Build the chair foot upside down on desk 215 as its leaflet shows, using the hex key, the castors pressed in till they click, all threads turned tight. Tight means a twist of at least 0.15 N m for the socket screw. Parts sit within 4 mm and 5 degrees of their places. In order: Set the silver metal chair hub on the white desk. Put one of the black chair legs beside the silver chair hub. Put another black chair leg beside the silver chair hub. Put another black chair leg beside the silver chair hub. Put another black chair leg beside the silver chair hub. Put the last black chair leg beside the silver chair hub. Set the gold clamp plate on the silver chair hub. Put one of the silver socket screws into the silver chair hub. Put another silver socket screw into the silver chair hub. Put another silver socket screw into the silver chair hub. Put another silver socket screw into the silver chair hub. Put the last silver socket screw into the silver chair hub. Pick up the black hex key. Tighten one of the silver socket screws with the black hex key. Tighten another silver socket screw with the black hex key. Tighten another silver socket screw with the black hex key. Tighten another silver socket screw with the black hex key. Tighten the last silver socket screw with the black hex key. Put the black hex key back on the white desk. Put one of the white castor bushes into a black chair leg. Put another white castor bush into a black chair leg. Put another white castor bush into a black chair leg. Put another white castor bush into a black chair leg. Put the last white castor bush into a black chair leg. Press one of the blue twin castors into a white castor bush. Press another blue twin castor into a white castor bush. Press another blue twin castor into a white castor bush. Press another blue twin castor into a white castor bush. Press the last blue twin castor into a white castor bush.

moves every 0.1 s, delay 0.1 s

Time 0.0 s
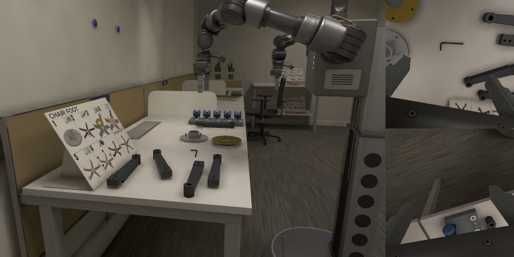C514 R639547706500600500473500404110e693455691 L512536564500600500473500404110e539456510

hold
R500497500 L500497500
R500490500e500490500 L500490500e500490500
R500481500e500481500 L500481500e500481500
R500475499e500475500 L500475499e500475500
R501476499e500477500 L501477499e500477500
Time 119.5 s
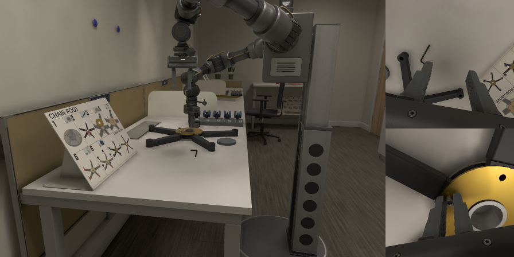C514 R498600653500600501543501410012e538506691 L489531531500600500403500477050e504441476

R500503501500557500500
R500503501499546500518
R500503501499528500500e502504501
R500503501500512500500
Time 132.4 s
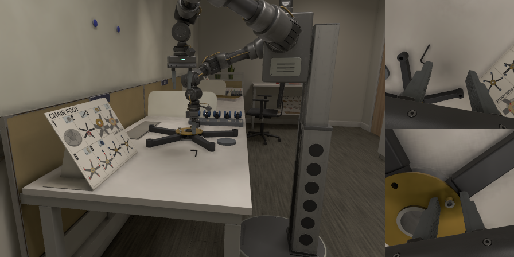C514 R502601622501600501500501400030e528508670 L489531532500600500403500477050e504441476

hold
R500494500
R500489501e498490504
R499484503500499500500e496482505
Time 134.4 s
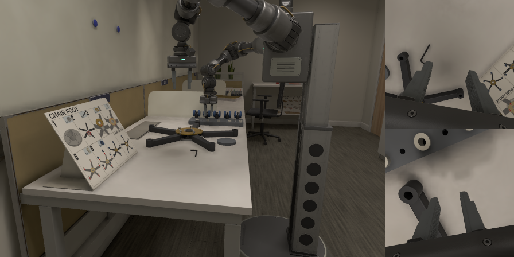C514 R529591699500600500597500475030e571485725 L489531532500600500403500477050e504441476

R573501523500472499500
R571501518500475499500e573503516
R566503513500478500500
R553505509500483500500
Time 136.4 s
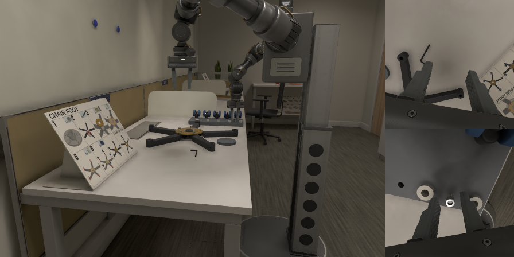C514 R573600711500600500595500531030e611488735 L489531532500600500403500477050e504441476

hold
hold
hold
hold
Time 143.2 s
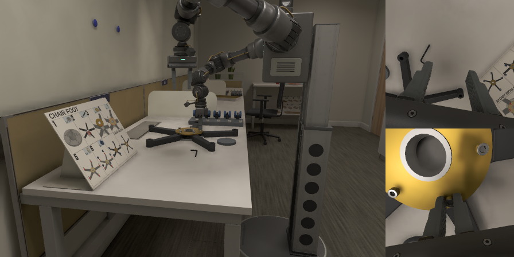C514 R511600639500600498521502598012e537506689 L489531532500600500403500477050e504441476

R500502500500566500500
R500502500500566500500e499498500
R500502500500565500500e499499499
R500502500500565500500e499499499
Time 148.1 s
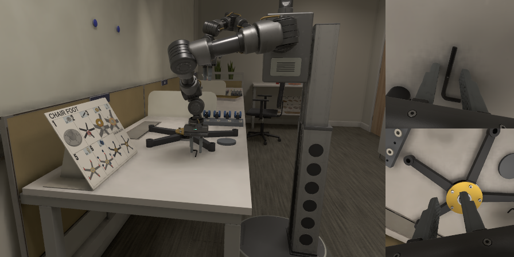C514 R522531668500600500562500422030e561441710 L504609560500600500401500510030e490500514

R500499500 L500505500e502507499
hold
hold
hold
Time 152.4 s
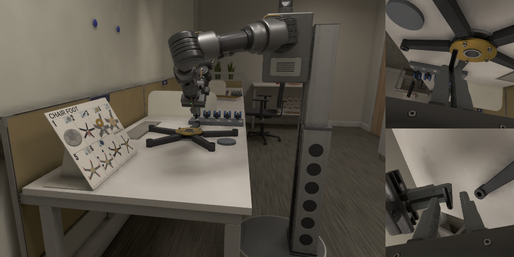C514 R507560595483571431517571569030e538486697 L506567589517571569403500524006e494494483

R500501500500500500470
hold
hold
hold
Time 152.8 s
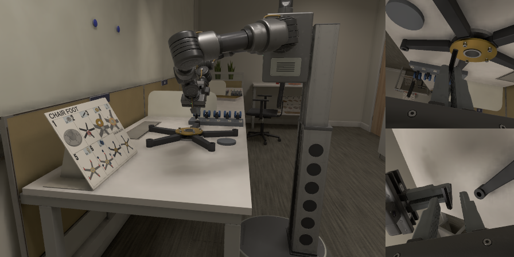C514 R507560595483571431517571569026e538486697 L506567589517571569403500524006e494494483

hold
hold
L500500500
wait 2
L500500500500500500524
hold
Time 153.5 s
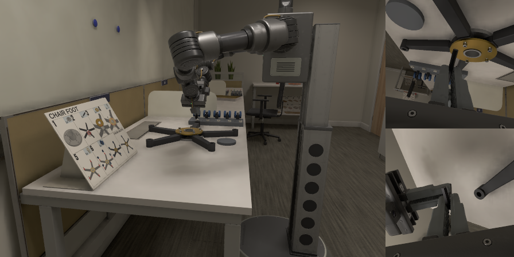C514 R507560595483571431517571569005e538486697 L506567589517571569403500524006e494494483

hold
hold
hold
hold
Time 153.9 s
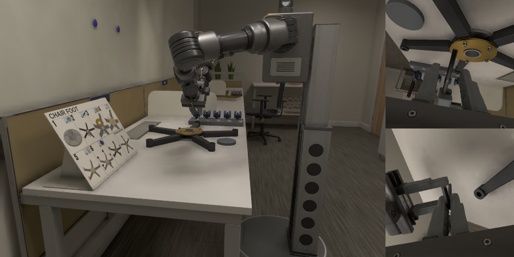C514 R507560595483571431517571569005e538486697 L506567589517571569403500524030e494494483

L500496497
L498490490
L496481482
L495473475
R500501502504493505500 L493472470
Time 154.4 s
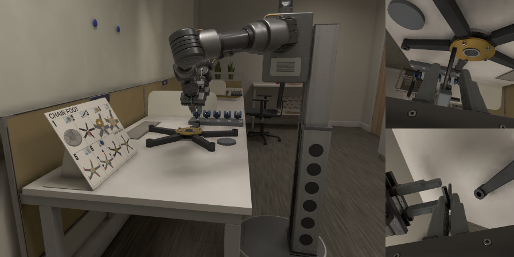C514 R507560595483571431517571569005e538486697 L505563586517571569403500524030e495492479

R499504507510482514500 L492477468
R498507512516471522500e490476488 L489481464
R497509515519464526500 L487479457e521480463
R497510516520461527500 L484475449e526478458
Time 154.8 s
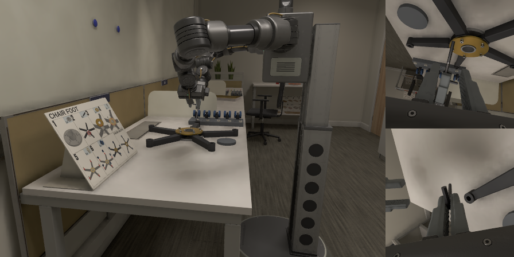C514 R506561597485575436493564577005e536482695 L502554574517571569403500524030e500485467

R498509515520459525500 L484474445e530478458
R499509516520458523500 L484474445
R498509516519456522500 L483474446
R498509516518455519500 L484476451
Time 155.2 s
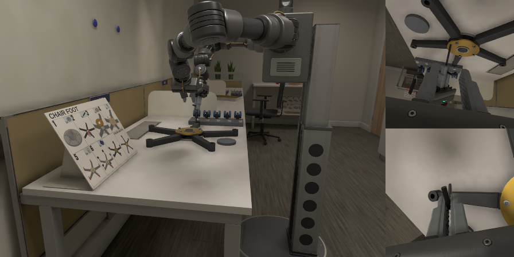C514 R505565603488586450436532570005e531472688 L496545554517571569403500524030e511477451

R497509516518455517500e491487480 L487480459
R497509517518454515500e491488478 L491486472
R498509517517453514500e491490476
R498509517517452512500e492493479 L499499497
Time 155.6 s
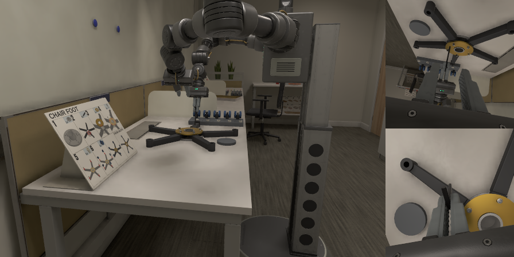C514 R504569609492594466403500524005e528467680 L491537538517570569403500523030e520474442

R498508517516451509500e492496478
R498509516515451507500e493501482
R497508516515450505500e492498476
R498508515514451503500e492495472
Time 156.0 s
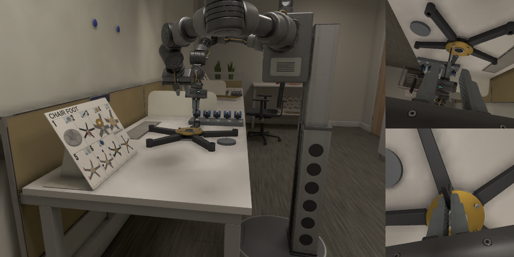C514 R503572616496598482409489460005e525464673 L490536537517571569403500524030e521473442

R498507516514452501500
R499505513511463500500
R499502507506480500500
hold
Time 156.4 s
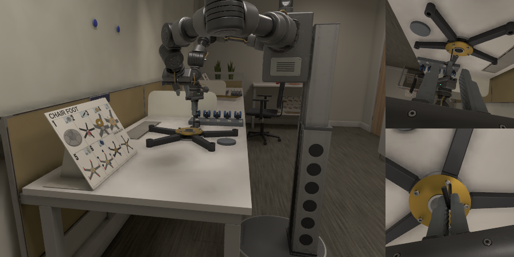C514 R503575621500600498448498414005e522462663 L490537537517571569403500524030e521473442

R500500501500499500500
hold
hold
R501507499500498500500
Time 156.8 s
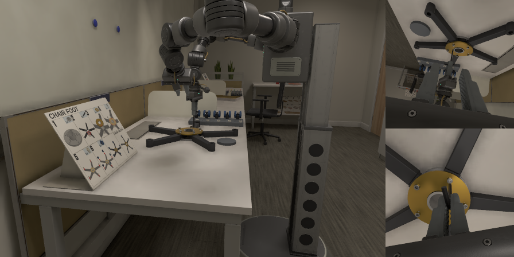C514 R503575622500600500453500411005e522462662 L490537537517571569403500524030e521473442

R502514500500496500500
R502515500
R500509501500498500500
R499504501
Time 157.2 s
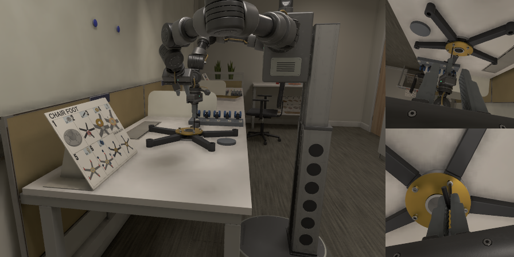C514 R503579622500600500457500410005e522465661 L490537537517571569403500524030e521473442

R500503500
R501504500
R501505500
hold
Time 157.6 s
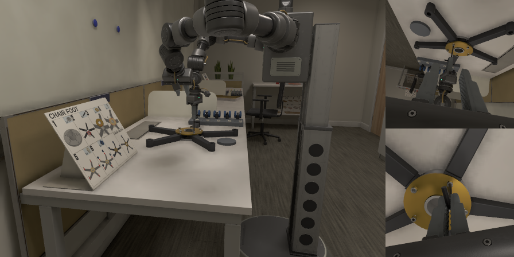C514 R503580622500600500457500410005e521466661 L490537537517571569403500524030e521473442

hold
hold
R500500500500512500500
R500500499500525499500
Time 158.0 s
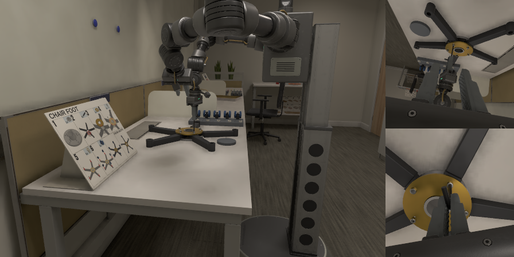C514 R503581622500600500457500410005e521467661 L490537537517571569403500524030e521473442

R499500499500543499500
R499500499499555500500
R499500499499562501500
R499500499499564501500
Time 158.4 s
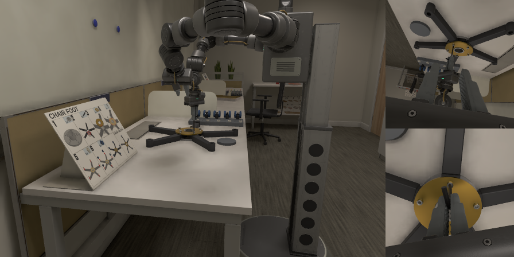C514 R503581621500600500420500440005e521470663 L490537537517571569403500524030e521473442

R498500499499564500500e502514508
R498500500499564500500 Le500499501
R498500500500564500500
R498500501500565500500
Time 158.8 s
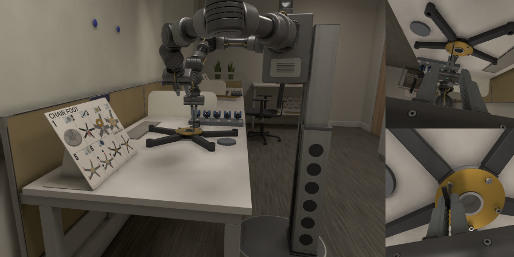C514 R502581621500600500402500518005e522475666 L490537537517571569403500524030e521474442

R498500501500565500500
R499500502499565501500
R499500502500565501500
R499500502500564500500
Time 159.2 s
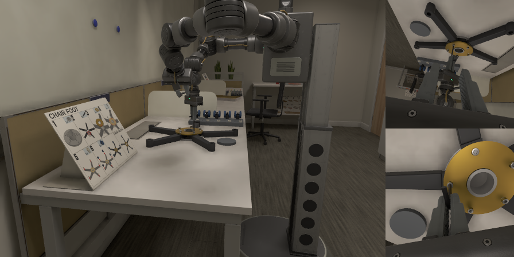C514 R501581622500600500448500586005e523481669 L490537537517571569403500524030e521473442

R500500502500564500500e503512506
R500500502500565500500
R501500502500565501500e502509504
R501500502500565500500e501504502
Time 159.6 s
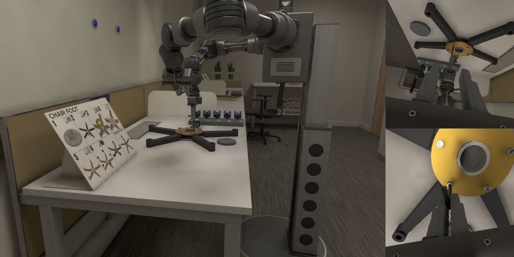C514 R501581622500600500528500596005e524486672 L490537537517571569403500524030e521473442

R502501502500564500500e501503502
R502501501500564500500e499497499
R502501501501564500500 L500500500
R502500501500564500500e499498499
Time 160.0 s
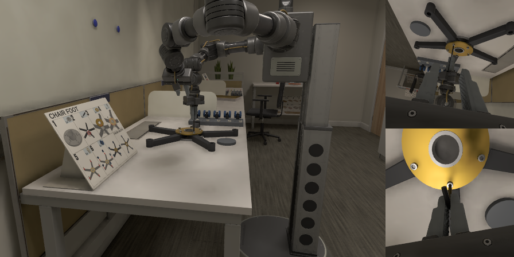C514 R502581623500600500591500542005e525487673 L490537537517571569403500524030e521473442

R502500500500564500500e500499500
R502500500500564500500e500498500
R502500499500565500500e499499498
R502500499500563500500
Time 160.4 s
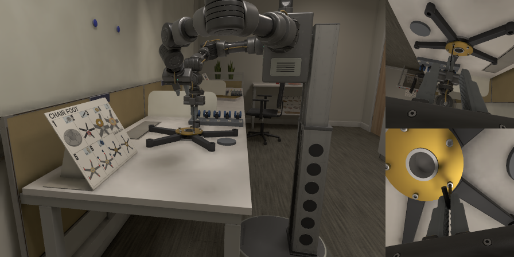C514 R502582623500600500592500461005e525487673 L490536537517571569403500524030e521473442

R502500499500555500500e501505501
R501499499500545500500e499496498
R501496500499527499500
R501492500500510499500
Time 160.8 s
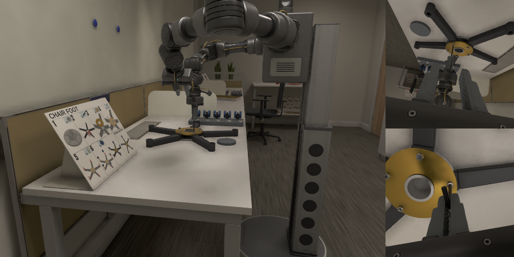C514 R503582622500600500543500410005e525488673 L490536537517571569403500524030e521473442

R501492500500490500500
R500495501500474500500
R499497501500456500500e498488497
R498498502500443500500
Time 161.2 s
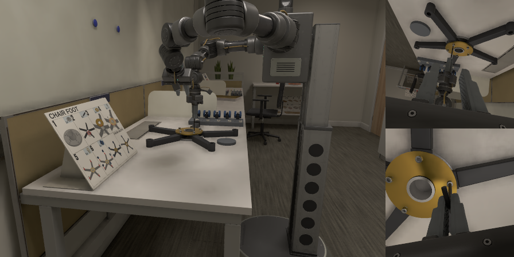C514 R503579623500600500547500412005e524484673 L490537537517571569403500524030e521473442

R499498501500435500500
R498497501500433500500
R498498500500432500500
R498498500500433500500
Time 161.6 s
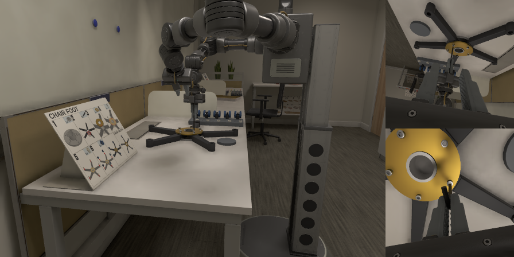C514 R502579623500600500596500471005e524479672 L490536537517571569403500524030e521474442

R498498500500433500500
R498497499500433500500e498484492
R499498499500433501500
R499497499500432501500e498481489
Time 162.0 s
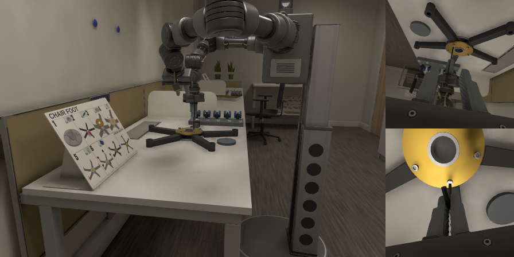C514 R502578623501600500584500555005e523475669 L490537537517571569403500524030e521474442

R500498499500433500500
R499497498500433500500
R500498498500433500500e499494494
R500497498500433500500
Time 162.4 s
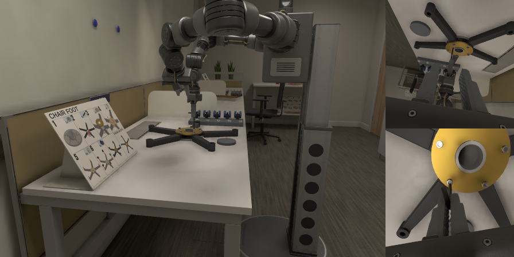C514 R501577622500600500510500599005e522468665 L490537537517571569403500524030e521473442

R501498498500433500500e500499500
R501498498500433500500
R502498499500433500500e501500503
R502497499500432500500
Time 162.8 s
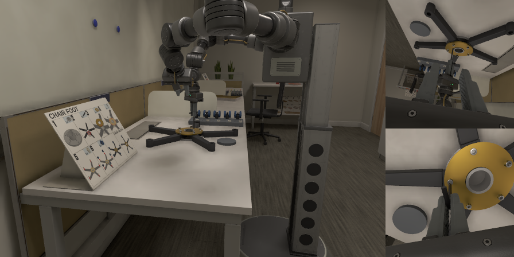C514 R501576621500600500431500572005e522467664 L490537537517571569403500524030e521473442

R503498500500432500500e501499504
R502497500500433500500
R502498501500433500500e500498499
R502498501500434500500
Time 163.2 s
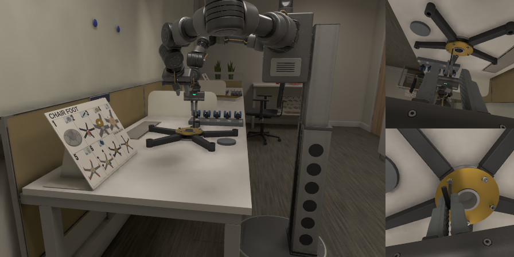C514 R502576621500600500400500492005e522466664 L490536537517571569403500524030e521473442

R502499501500442500500
R502499501500454500500
R501499500500473500500
R501499500500488500500
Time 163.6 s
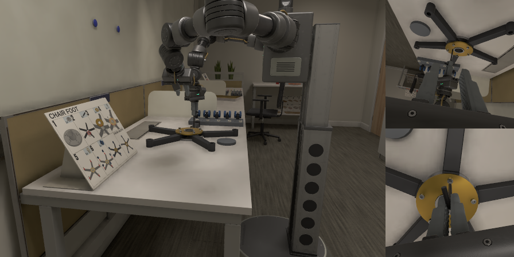C514 R503575622500600500433500426005e522463663 L490537537517571569403500524030e521473442

hold
hold
R500508500500501500500
R499515500500502500500
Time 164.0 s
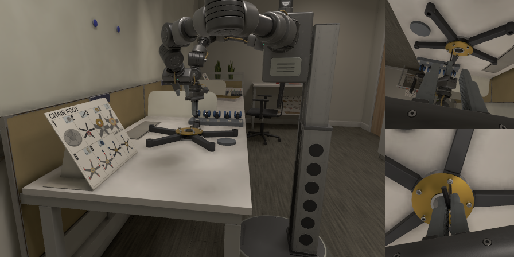C514 R503575622500600500442500419005e522462662 L490537537517571569403500524030e521473442

R500516500
R499509500500501500500
R500504500
R500503500
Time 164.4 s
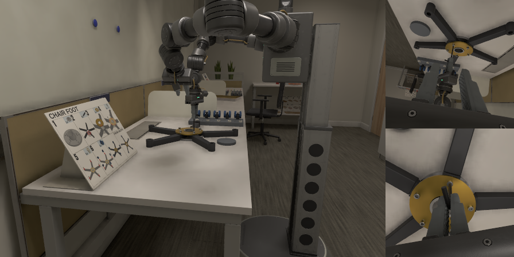C514 R503580622500600500440500420005e521466662 L490537537517571569403500524030e521473442

R501504500
R500505500
hold
R500505501
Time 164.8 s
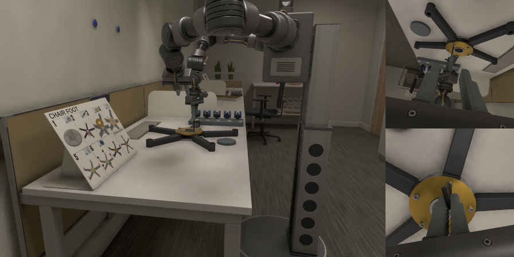C514 R503580621500600500440500420005e521467661 L490536537517571569403500524030e521473442

hold
hold
hold
R500500500500512500500
